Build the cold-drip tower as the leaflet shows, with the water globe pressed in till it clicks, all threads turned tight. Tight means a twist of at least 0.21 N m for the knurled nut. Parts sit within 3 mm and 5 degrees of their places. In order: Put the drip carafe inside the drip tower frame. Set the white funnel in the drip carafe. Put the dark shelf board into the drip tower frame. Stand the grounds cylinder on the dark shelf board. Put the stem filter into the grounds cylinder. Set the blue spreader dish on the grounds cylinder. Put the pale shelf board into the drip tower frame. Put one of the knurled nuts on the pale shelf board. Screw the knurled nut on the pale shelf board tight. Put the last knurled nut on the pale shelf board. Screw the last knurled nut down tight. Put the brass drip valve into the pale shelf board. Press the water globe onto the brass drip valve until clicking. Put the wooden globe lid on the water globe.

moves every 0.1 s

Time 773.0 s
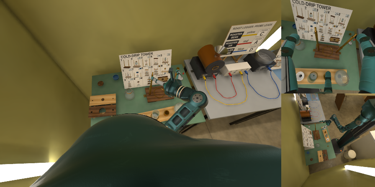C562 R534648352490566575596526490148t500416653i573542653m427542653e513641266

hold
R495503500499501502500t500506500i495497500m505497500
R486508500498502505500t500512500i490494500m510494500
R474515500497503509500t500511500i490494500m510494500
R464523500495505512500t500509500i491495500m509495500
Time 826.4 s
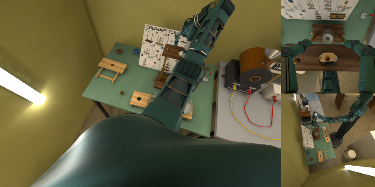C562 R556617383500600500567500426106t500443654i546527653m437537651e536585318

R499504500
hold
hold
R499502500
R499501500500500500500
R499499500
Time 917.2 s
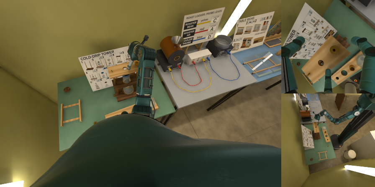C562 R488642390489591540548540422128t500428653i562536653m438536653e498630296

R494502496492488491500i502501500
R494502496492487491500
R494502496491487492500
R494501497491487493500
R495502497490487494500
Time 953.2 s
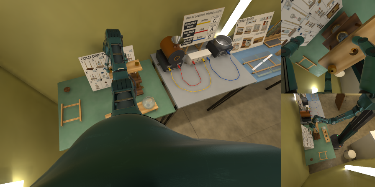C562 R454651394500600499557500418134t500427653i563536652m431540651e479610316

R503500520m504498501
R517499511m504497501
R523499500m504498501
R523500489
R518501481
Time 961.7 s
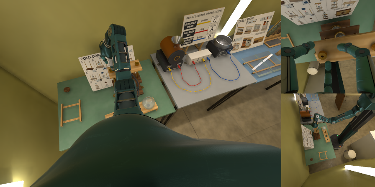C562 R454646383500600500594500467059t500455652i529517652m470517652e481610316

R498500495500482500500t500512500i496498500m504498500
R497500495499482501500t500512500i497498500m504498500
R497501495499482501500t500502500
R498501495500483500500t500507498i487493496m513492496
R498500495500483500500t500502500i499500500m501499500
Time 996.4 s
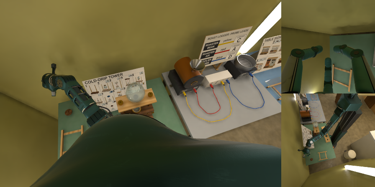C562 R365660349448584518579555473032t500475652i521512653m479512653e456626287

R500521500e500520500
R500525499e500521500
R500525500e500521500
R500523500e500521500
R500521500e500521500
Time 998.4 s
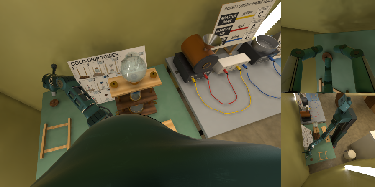C562 R365660349448583519579555473032t500475652i521512653m479512653e456625287

R500505500e500508500
hold
hold
hold
hold
R494502492500498500500
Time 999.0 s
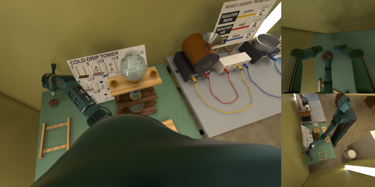C562 R365660348448583518579555473032t500475652i521512653m479512653e456626287

R488504484500496500500
R480504474500494500500
R476504469499493499500
R481508475499495499500
R491512486500497500500
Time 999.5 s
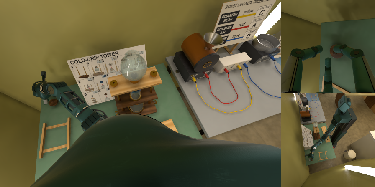C562 R355663336447584513582554481032t500475652i521512653m479512653e452625284

R497509495
hold
R500500500
hold
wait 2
R501506499
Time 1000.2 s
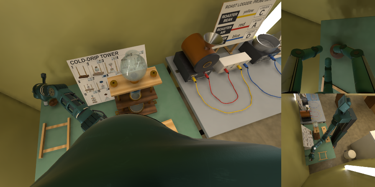C562 R355665335447584512582555481032t500475652i521512653m479512653e451625283

R501511498
R500515498
R500516499
R500514500
R500510500
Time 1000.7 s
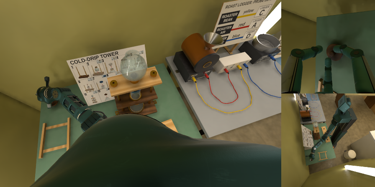C562 R355672334447584512582554481032t500475652i521512653m479512653e451625283

R500505500
hold
hold
R500501500t500503500i497498500m503498500
R500502500t500508500i492496500m507496500
Rt500512500i489494500m511494500
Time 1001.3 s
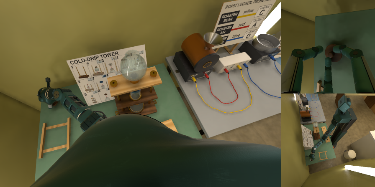C562 R355674334447584512582554481027t500478653i519511653m481511653e451625283

R500501500t500507500i494497500m506497500
Rt500504498i494497497m506497497
Rt500504497i491495494m509495494
Rt500507496i488493492m512493492
hold
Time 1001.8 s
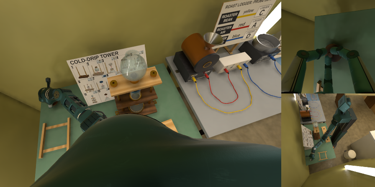C562 R355674334447584512582554481012t500488650i513508652m486508652e451625283

R500499500t500503498
R501492500
R501483501
R506474508500502500500
R512467517500504500500
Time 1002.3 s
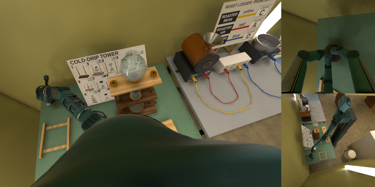C562 R355669334447584513582555481009t500492648i513507652m487508652e452625283

R517468524499505500500
R519472527500505500500
R515479523500505500500
R510486516500504500500
R505493508
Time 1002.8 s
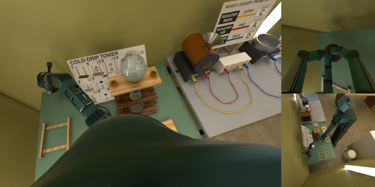C562 R364654347448584517579555473009t500492648i513507652m487508652e455625287

hold
hold
R500500500
B494500497
B483500493
B469500487
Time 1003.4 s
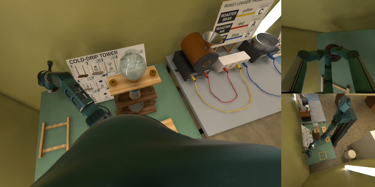C562 R365655347448584517579554473009t500492648i513507652m487508652e455625286

B457501481
B448501476
R502498499 B442502474
B439502473
B437502473
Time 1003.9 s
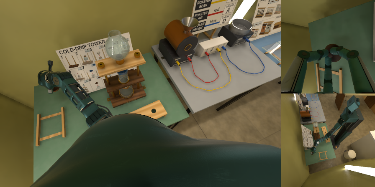C562 R365654348448584518579555473009t500492648i513507652m487508652e455625287

B440501476
B446501478
B454501480
B465501484
R498502502 B477501490
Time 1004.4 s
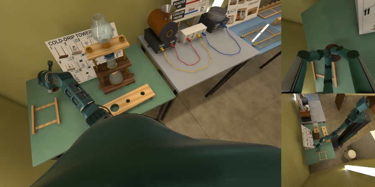C562 R365653349448584518579555473009t500492648i513507652m487508652e455625288

B490500497
hold
hold
hold
R501499499
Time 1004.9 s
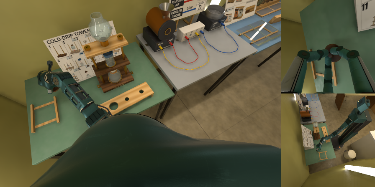C562 R364654348448584518579555473009t500492648i513507652m487508652e455625287

hold
hold
hold
R500490501
R501477500
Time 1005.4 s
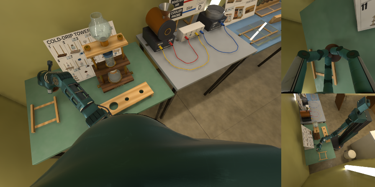C562 R365652348448584518579555473009t500492648i513507652m487508652e455625287

R502462500
R504452501
R506447503
R509447503
R512447504
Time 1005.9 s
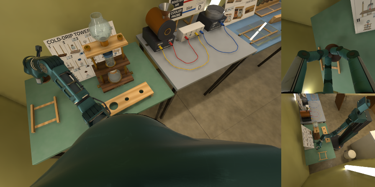C562 R367627349448584518579555473009t500492648i513507652m487508652e452620292

R515447506500499500500
R519449507
R523451508
R527454510499499500500
R531457512
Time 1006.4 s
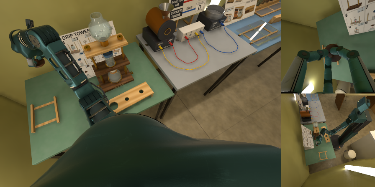C562 R379600353448583517579555474009t500492648i513507652m487508652e451609303

R535460513500499499500
R539463514500498499500
R541467515
R542469516500499500500
R543470516500499500500
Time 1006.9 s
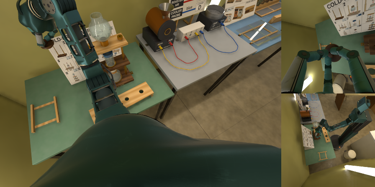C562 R397582360448584516580555476009t500492648i513507652m487508652e460598317

R544471516
R544472516499499500500
R544472516
R544472517
R543472517
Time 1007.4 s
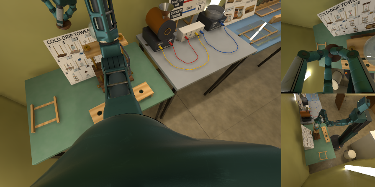C562 R422566369447584515580555476009t500492648i513507652m487508652e475585328

R544473518
R544475518
R544485518500501500500
R541496517500502500500
R528508512
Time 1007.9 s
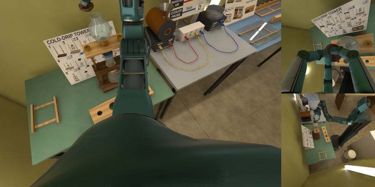C562 R446555379447584515580555476009t500492648i513507652m487508652e493573333

R512515506
R502512502
hold
hold
hold
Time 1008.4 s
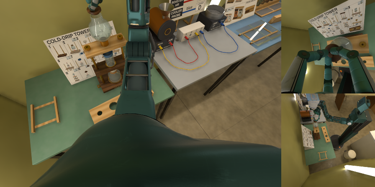C562 R451559381448584516580555475009t500492648i513507652m487508652e495576332

hold
R500501500500500499500
R500503500500500498500
R500505500500500498500
R500505500
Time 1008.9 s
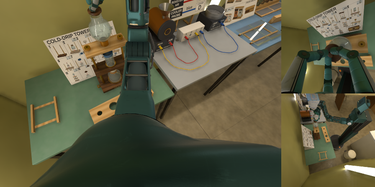C562 R451560381449585516581553475009t500492648i513507652m487508652e495577332

R500505500
R500506500
R500506500
R500505500i489494494
R500503500
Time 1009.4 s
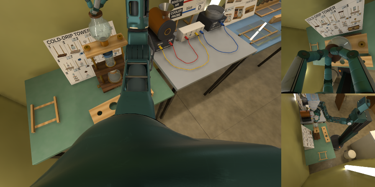C562 R451563381449585516581553475009t500492648i513507652m487508652e494579332

hold
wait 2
Rt500496502i493496496m508496496
R500499500t500485504i504503499m496502499
Rt500474504i517510501m484509501
R500497500t500474503i519511501m481511501
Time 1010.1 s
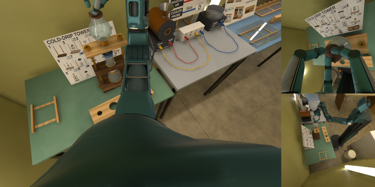C562 R451563381449585516581553475018t500483651i515509651m485509651e494579332

R500491500i517510501m483510501
R498484499501500500500t500493500i508505500m491505500
R490477495504500499500
R480475489508499497500
R468487483511498495500
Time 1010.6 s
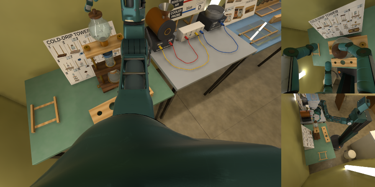C562 R448555380450585519582553477060t500462652i533519652m467519652e490573333

R459503478512497493500
R456512476512496492500
R457516476511495492500
R459518476510494492500
R461520476510493492500
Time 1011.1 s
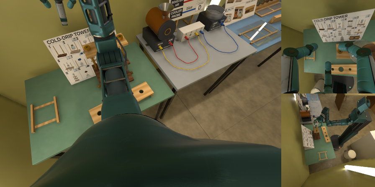C562 R427559368460585535589545495060t500462652i533519652m466519652e469582327

R463521477509492492500
R466522479508493492500
R476519485506495494500
R487515491503496496500
R496508496501498498500
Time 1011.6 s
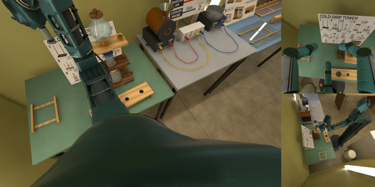C562 R410570358467584543594531512060t500462652i533519652m466519652e455591318

hold
hold
hold
hold
hold
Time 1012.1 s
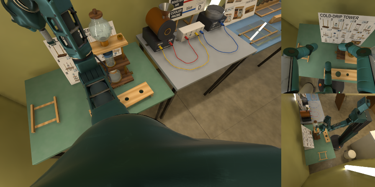C562 R410571357467584543594531512060t500462652i533519652m466519652e455591318

R500500500
hold
hold
hold
hold
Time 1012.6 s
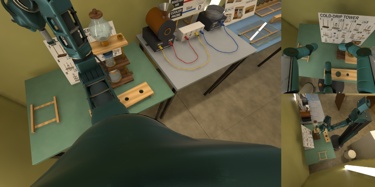C562 R409571357467584543594531512060t500462652i533519652m466519652e455591318

hold
